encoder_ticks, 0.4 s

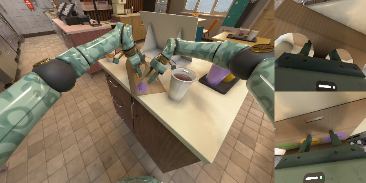R joints 108 22 -112 56 -63 80 81, 618 -103 18, -6 54 -84, -99 -12 0, 60. L joints 99 -1 -75 45 -120 104 118, 611 -45 61, 2 -33 -94, 97 24 -7, 54. Torso joints 293. Base. Camera 163 -6 363, 70 -4 -71, -6 -100 0
3276,2303,770,2691,1329,2962,2972,60,3174,2032,1192,2556,680,3227,3390,54,293,0,0,2048

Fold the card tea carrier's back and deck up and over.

3266,2308,771,2700,1328,2943,2975,60,3200,1964,1145,2471,649,3273,3475,52,292,0,0,2048
